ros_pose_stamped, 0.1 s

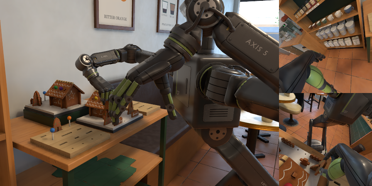R 378 -261 929, -10 -12 -99, -78 63 0, 14, tips 15 27 124, 15 66 125, 7 45 63, -10 42 56, -22 41 51. L 306 400 1085, 0 0 -100, -100 0 0, 96, tips 15 12 123, 21 -106 124, 4 -106 125, -13 -107 122, -28 -104 102. Base. Camera 382 860 1236, -14 -97 -22, -99 13 2
right_pose: {position: {x: 0.3776, y: -0.2612, z: 0.9286}, orientation: {x: 0.432, y: -0.899, z: 0.034, w: 0.069}}
right_gripper: {position: 0.0135}
right_thumb: {thumb_x: 0.0151, thumb_y: 0.0266, thumb_z: 0.1242}
right_index: {index_x: 0.0154, index_y: 0.0655, index_z: 0.1253}
right_middle: {middle_x: 0.0065, middle_y: 0.0447, middle_z: 0.0628}
right_ring: {ring_x: -0.0100, ring_y: 0.0419, ring_z: 0.0562}
right_little: {little_x: -0.0216, little_y: 0.0415, little_z: 0.0509}
left_pose: {position: {x: 0.3060, y: 0.3997, z: 1.0847}, orientation: {x: 0.707, y: -0.707, z: 0.000, w: 0.001}}
left_gripper: {position: 0.0960}
left_thumb: {thumb_x: 0.0151, thumb_y: 0.0120, thumb_z: 0.1231}
left_index: {index_x: 0.0211, index_y: -0.1057, index_z: 0.1242}
left_middle: {middle_x: 0.0040, middle_y: -0.1062, middle_z: 0.1253}
left_ring: {ring_x: -0.0125, ring_y: -0.1069, ring_z: 0.1215}
left_little: {little_x: -0.0281, little_y: -0.1044, little_z: 0.1022}
base: {forward: 0.0000, left: 0.0000, turn_left: 0.000}

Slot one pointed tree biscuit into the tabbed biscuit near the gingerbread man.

right_pose: {position: {x: 0.3780, y: -0.2611, z: 0.9229}, orientation: {x: 0.432, y: -0.899, z: 0.034, w: 0.069}}
right_gripper: {position: 0.0000}
right_thumb: {thumb_x: 0.0154, thumb_y: 0.0346, thumb_z: 0.1227}
right_index: {index_x: 0.0164, index_y: 0.0578, index_z: 0.1236}
right_middle: {middle_x: 0.0065, middle_y: 0.0442, middle_z: 0.0635}
right_ring: {ring_x: -0.0105, ring_y: 0.0415, ring_z: 0.0566}
right_little: {little_x: -0.0212, little_y: 0.0415, little_z: 0.0509}
left_pose: {position: {x: 0.3059, y: 0.3995, z: 1.0848}, orientation: {x: 0.707, y: -0.707, z: -0.001, w: 0.000}}
base: {forward: 0.0002, left: -0.0001, turn_left: 0.000}
